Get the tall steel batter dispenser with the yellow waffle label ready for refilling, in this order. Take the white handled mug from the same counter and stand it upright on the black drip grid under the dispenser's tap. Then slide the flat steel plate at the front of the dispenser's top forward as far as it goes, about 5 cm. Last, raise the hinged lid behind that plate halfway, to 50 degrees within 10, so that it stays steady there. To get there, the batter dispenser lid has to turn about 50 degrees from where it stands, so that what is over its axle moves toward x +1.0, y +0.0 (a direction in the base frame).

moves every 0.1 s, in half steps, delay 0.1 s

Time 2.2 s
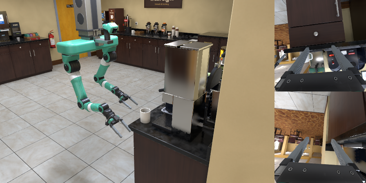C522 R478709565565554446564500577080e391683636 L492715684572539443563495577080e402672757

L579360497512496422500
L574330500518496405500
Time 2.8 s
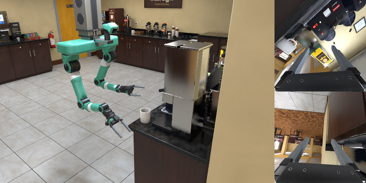C522 R478709565565554446564500577080e391683636 L509674684583483447534440572080e405677746

L455352457572494364500
L443404445585494369500
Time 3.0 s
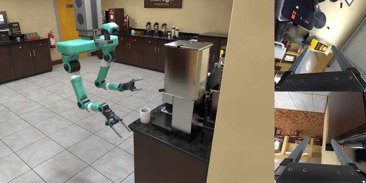C522 R478709565565554446564500577080e391683636 L508656682572461443503420560080e407680740

L445462437595496376500
L461522442606496388500
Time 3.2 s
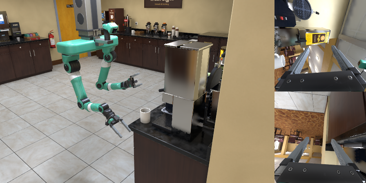C522 R478709565565554446564500577080e391683636 L503645677555450433467413538080e411682735

L487574458612496401500
L513612486615496419500
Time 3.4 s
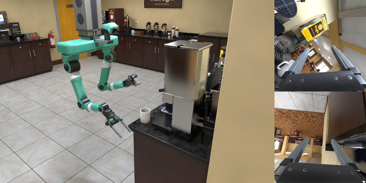C522 R478709565565554446564500577080e391683636 L499645671539457419437423510080e416684731

L533634520613494435500
L547642554609492455500
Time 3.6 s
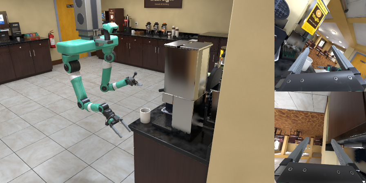C522 R478709565565554446564500577080e391683636 L499651669533472410422438490080e422685728

L551636581601492469500
L547622598591490482500
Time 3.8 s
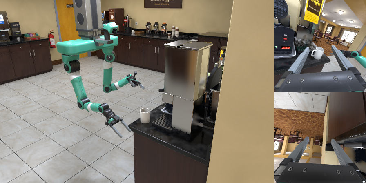C522 R478709565565554446564500577080e391683636 L503667673533505406412467467080e427686727

L538602604578490493500
L527580600563490501500
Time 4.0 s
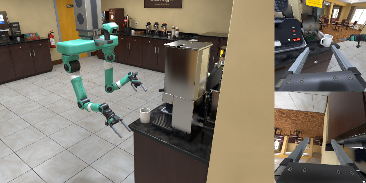C522 R478709565565554447564500577080e391683636 L507678681537529412411484457080e432686727

L518558584549492504500
L510538563533494503500
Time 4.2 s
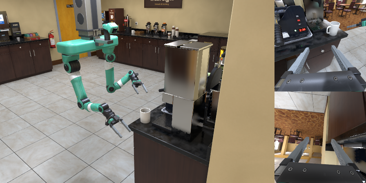C522 R478709565565554447564500577080e391683636 L510685688539543419412492453080e435686728

L505522535520496503500
hold
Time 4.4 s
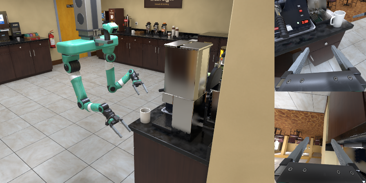C522 R478709565565554447564500577080e391683636 L511690697541556428413499450080e437687728

hold
hold
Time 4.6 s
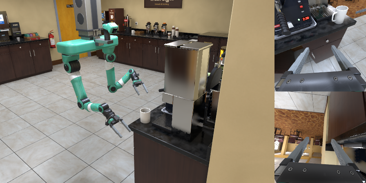C522 R478709565565554446564500577080e391683636 L511691699541559430414500449080e438686729

hold
hold
R500496500 L500496500
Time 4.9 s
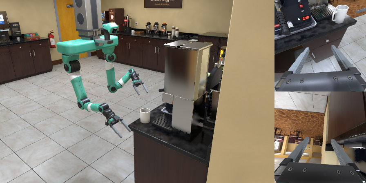C522 R478709565565554446564500577080e391683636 L511691699541559431414500449080e438686729

R500486500e500486500 L500484500e500486500
R500468500e500468500 L500468500e498468499
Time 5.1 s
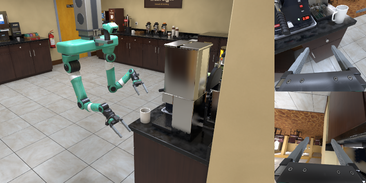C522 R478708565565554446564500577080e391683636 L511691699541559431414500449080e438686729

R500454500e500452500 L500454500e498454499
R500450500e500448500 L500450500e498448499
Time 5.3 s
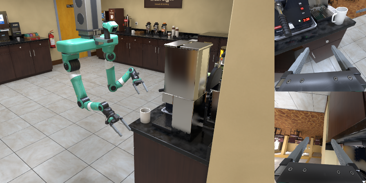C522 R478705565565554446564500577080e392681636 L511687699541559430414500449080e438684729

R500456500e500452500 L500456500e498452499
R500472500e500468500 L500472500e498468499
